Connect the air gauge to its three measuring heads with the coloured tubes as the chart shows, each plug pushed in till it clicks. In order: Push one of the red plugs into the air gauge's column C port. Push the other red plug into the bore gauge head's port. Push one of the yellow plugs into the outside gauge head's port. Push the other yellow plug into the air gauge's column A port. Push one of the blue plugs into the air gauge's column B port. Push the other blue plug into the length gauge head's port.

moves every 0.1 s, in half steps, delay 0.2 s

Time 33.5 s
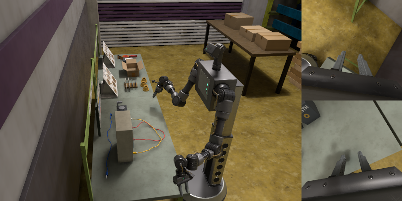C532 R512825787454589499509506599036e571797721 L560832499518591461414495449036e614792558

hold
hold
B503500500
B511500500
B523500500
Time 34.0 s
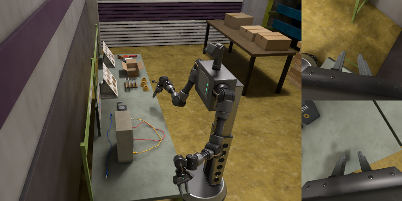C532 R512825787454589499509506599036e570797721 L560832499519590461414496449036e613791558

L494504499500500500500 B536500500
B546500500
B555500500
B562500500
B565500501
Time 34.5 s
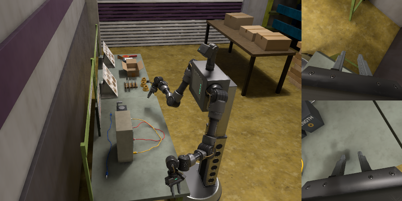C532 R492825783454589499509506599036e551797718 L541832496518590461414495449036e594792555

L501498502 B567500501
B564500501
B562500501
B555500501
B545500500
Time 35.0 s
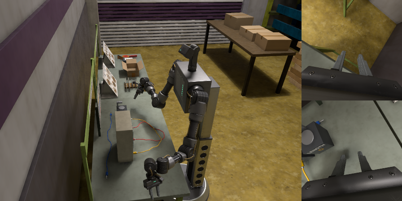C532 R458825777455589499509506599036e517797713 L507832490519590461414496449036e560792549

B536500500
B524500500
B511500500
B503500494
B500500480
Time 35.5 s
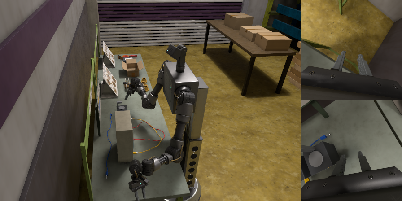C532 R441826775455589499509506599036e501797710 L490832487519590461414496449036e544792547

R505498504 L501498502 B499500463
B499500449
R498504504 L492498503 B500500438
R500502503 L495498504 B500500431
R502500503500502500500 B500500430
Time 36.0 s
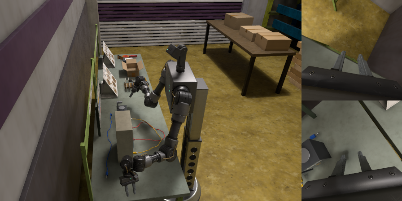C532 R459825792455589505523506597036e508797720 L466832501513590459408495461036e527792551

B500500432
B500500440
B500500451
R498500497 B500500466
L502502496 B500500483
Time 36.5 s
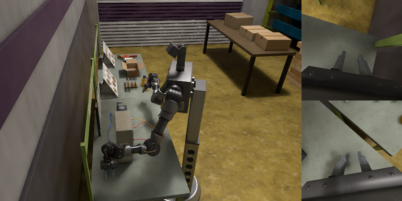C532 R492825815457589516546506589036e523797732 L432831529503590457401495483036e503791564

R498498497
R498498497500498500500 L505500494
hold
R500500500
hold
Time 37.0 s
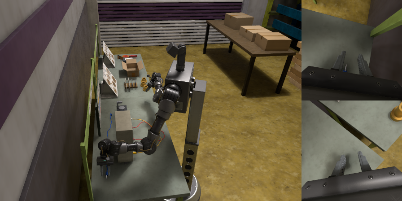C532 R496825816458589517547506588036e524797734 L428832533502590457401495486036e500792566

hold
hold
R513498488498494497500 L497506520
R527498477496488495500 L494514545500498497500
R542498466494484492500 L489522571499498496500
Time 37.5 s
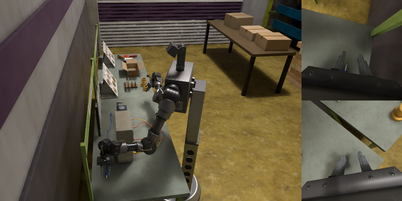C532 R497825816458589516546506588036e524797733 L428832534502590457401495486036e500792567

R548498461493482490500 L486524584499498496500
R548498461491480492500 L487524582499498496500
R545496466492482493500 L489522571502498496500
R533496475494486495500 L490516553500498497500
R525498481495490494500 L495512539
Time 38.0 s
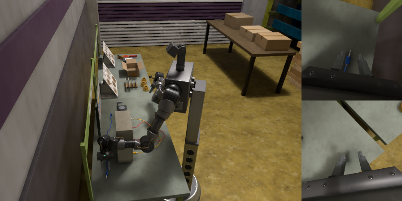C532 R507824807462592505533509594036e522796731 L425838552506590457401499485036e497793574

L497506522
R506500495
R502500499 L500500500
hold
hold
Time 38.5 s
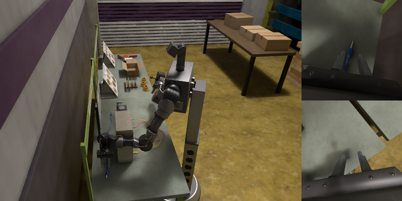C532 R511824804465594501529510595036e522796731 L424839558507590457401500484036e496793576

L495518496502502496516
L491538494502506493500
L487552492502508493500
L490554493502508493500
L494544495501506494500
L499534498501504494500
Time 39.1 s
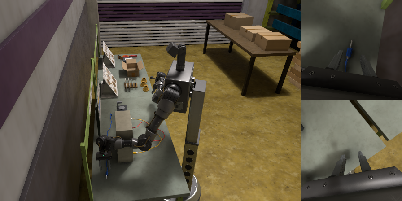C532 R511824804465594501529510595036e522796731 L422847557509590457401504488052e492791574

L500520500
hold
hold
hold
L500500500500500500460
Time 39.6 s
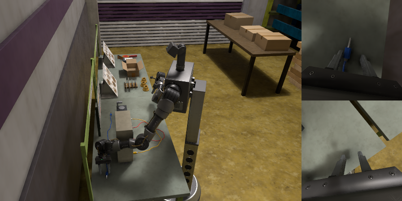C532 R511824804465594501529510595036e522796731 L422853556511590458401507490052e490789573

L501500502500500500460
L501500502500500500460
L500500500500500500473
hold
hold
hold
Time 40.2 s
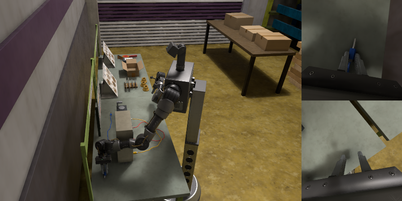C532 R511824804465594501529510595036e522796731 L422853556511590458401507490017e490789573

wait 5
L507470492
L512436483
L516400475497500502500
L520380470494500505500e515514513
L516362468491498514500
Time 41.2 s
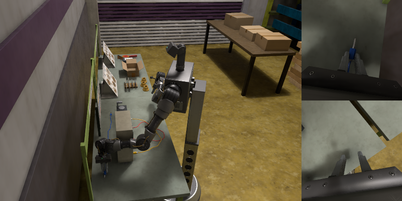C532 R511824804465594501529510595036e522796731 L423845554510590458401507490017e493791574

L511356469488496524500e520512500
L505356471486494541500e531510484
L501354472487494555500
L501356474492492562500
L499354476497490565500
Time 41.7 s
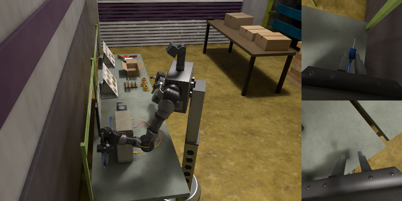C532 R511824804465594501529510595036e522796731 L426811547491586450402483488017e500795573

L497354477503490563500e494500509
L499352478505490559500e471494522
L499348478509488558500
L499348478509488558500
L500344477510490560500
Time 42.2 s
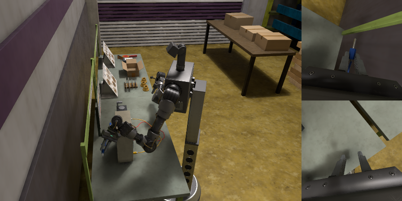C532 R511824804465594501529510595036e522796731 L426775541453572449425437480017e497794577

L503346480510490560500
L505342484508492557500
L506342488502496552500e419438509
L498502501500500500500
hold
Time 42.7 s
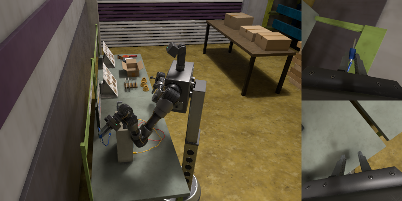C532 R511824804465593501529510595036e522796731 L426743536431551449459414470017e484788580

hold
hold
hold
hold
hold
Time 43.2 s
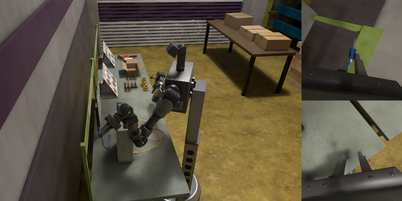C532 R511824804465594501529510595036e522796731 L426743536430551449459414470017e483787580

hold
hold
hold
hold
hold
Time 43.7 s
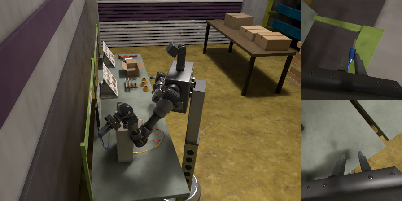C532 R511824804465594501529510595036e522796731 L426743536430551449459414470017e483787580

hold
hold
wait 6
B494500500
B481500500
B465500501
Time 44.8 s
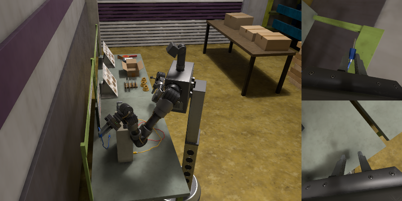C532 R511824804465594501529510595036e523796731 L426743536431551449459414470017e484787580

B453500501
B446500501
B447500500
B455500500
B469500500
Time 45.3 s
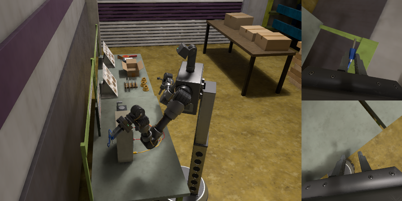C532 R535824798464593501529510595036e546796725 L451742530430551449460414469017e507787575

B485500500
hold
hold
hold
hold
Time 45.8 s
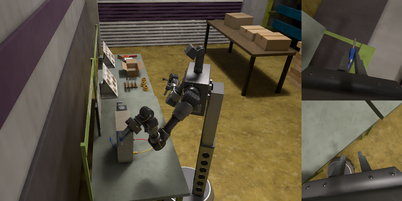C532 R542824796465594501529510595036e554796723 L457743528431551449459414470017e515787573

hold
hold
hold
hold
hold
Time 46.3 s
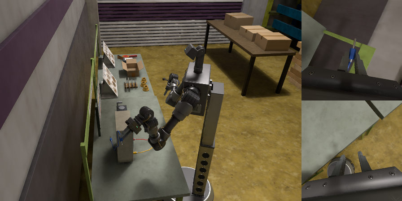C532 R542824796465594501529510595036e554796723 L458743528430551449459414470017e515787573

hold
L492470503
L479436506497502502500
L463400508485506507500
L454378512469512509500
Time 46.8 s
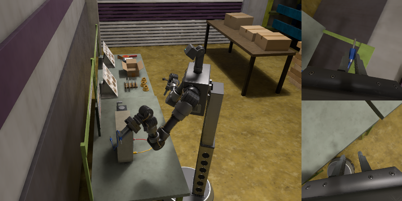C532 R543824796465594501529510595036e554796723 L456737529430550449460413470017e511783570

L454364515452518509500
L458360517442520509500
L463358523438516504500e465426454
L465354529438510497500
L468350537435506494500
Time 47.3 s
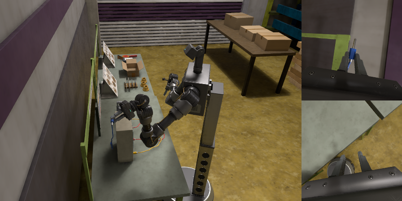C532 R542824796465594501529510595036e554796723 L445705533421525444463408511017e500766559

L473352541434504492500
L480354546435502494500
L485352549436498496500e476378468
L492348552439498499500e479372476
L498348550446498501500
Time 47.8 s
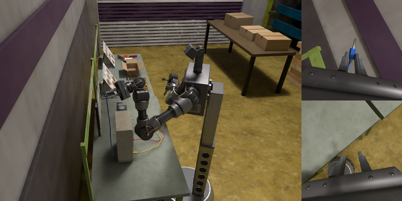C532 R542824796465594501529510595036e554796723 L439668543421496438458430558017e492737547

L512348542460502510500
L527352532475506517500
L546352520494512525500
L558358511507516530500
L571364501516516531500
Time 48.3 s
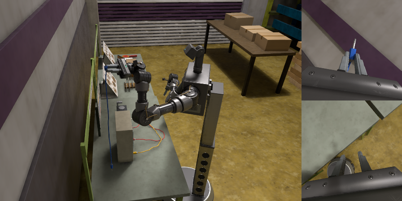C532 R542824796465594501529510595036e554796723 L443631552423471444465446576017e490708545

L579370495519514525500
L584374491518506514500e492392562
L584378489514496499500
L581382491495484486500
L578388491474478479500
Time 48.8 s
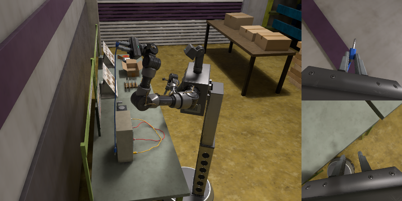C532 R542824796465594501529510595036e554796723 L461599550423468445479431569017e489683557

L570402489464482482500
L557416486465490487500
L538436491476496491500
L526452495485498497500
L514474502492500499500
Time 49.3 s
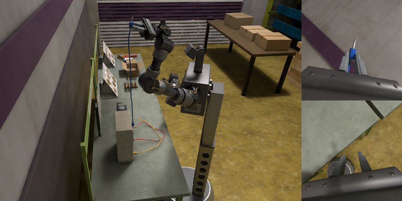C532 R542824796465594501529510595036e554796723 L477575548425465443462453579017e501660558

hold
hold
hold
hold
hold
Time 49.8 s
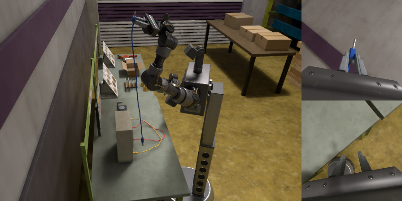C532 R542824796465594501529510595036e554796723 L479572548425463445461456581017e503658558

R500500500
hold
hold
hold
hold
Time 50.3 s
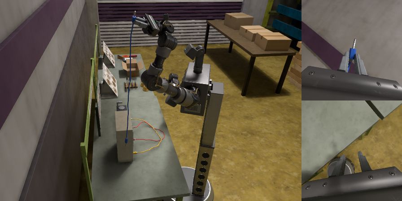C532 R542824796465594501529510595036e554796723 L479572548425463445461456581017e503658558

hold
hold
hold
hold
hold
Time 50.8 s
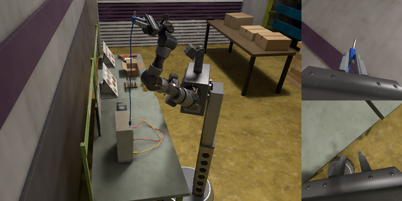C532 R542824796465594501529510595036e554796723 L479572548425463445461456581017e503658558

L523504523
L542510551498498501500
L545518592495496504500e466496581
L537524621489494508500e465506579
L527528641480494513500
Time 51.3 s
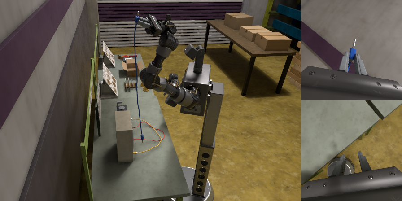C532 R542824796465594501529510595036e554796723 L485574556426462445461457581017e499657567

L516530643472494519500
L512530642466500521500
L511532643465506519500
L510532646468516514500e470526563
L509534654472524509500
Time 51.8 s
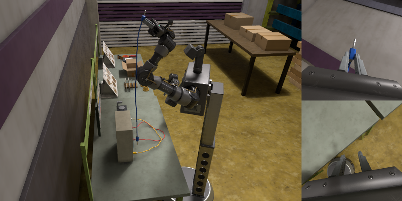C532 R542824796465594501529510595036e554796723 L489582591434439455465471589017e490663580

L506534656476528505500
L503536656478528501500
L498536650480526497500
L492538644481522492500e496518591
L485538642480518487500e502518592
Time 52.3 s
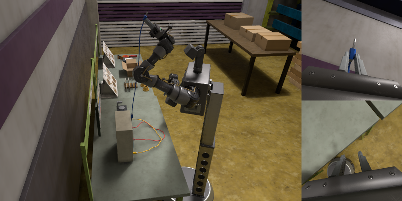C532 R542824796465594501529510595036e554796723 L491591630430430484487490599017e485669600

L480540646481516485500
L475540645483514481500
L470542646481514479500
L469540644479526483500
L471538640479540489500
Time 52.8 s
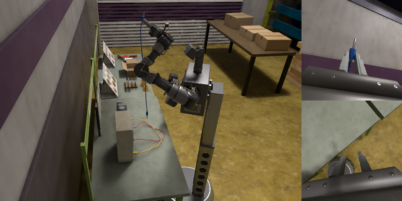C532 R542824796465594501529510595036e554796723 L485601666420440504501506600017e487672621

L471540640480550490500
L473540643482556489500
L474540648486560488500
L477540648492560489500e519442445
L475540645497556490500e516462478
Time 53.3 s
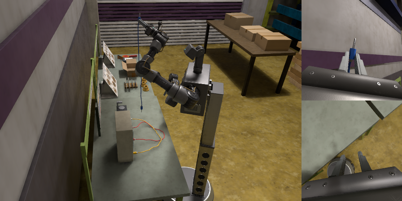C532 R542824796465594501529510595036e554796723 L478611703425452545541519589017e489667619

L475538642500550490500e510492520
L472538642504534489500e514510567
L470538639504520489500e522520594
L474544638501514494500e529524604
L479552634494516499500e531530597
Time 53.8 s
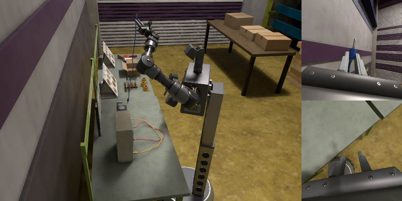C532 R542824796465594501529510595036e554796723 L471621739440458568570512570017e494665628

L483574616488514501500e524540585
L480598593486508498500e516548571
L483624561484502492500e500552543
L487640532482498486500e486552518
L494650505480494477500e472556496
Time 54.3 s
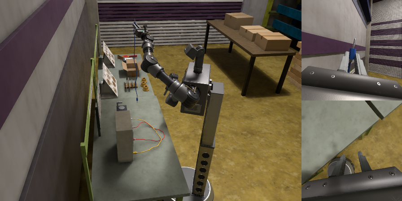C532 R542824796465594501529510595036e554796723 L466642767445466576576516563017e499675648

L499650483479492473500e465558487
L504648462481488472500e461562479
L507644450482486473500e462572476
L509636436480484477500e463578475
L511632426477482483500e467592477
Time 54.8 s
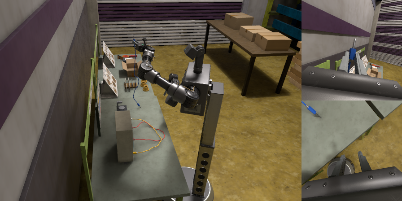C532 R542824796465594501529510595036e554796723 L466679762434491575574511566017e490690645

L513624415476480488500e474608482
L517622407474480492500e487638490
L517616404472478496500e505668506
L516614402470476500500e531694514
L516614402469476506500e551694511
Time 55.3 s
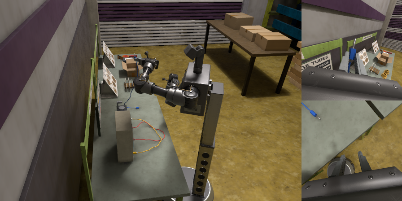C532 R542824796465594501529510595036e554796723 L470711741424513564565519574017e485720640

L516618402469476506500e559676495
L516616402471476505500
L516618402473478501500
L514620406478480494500
L514626409482482486500
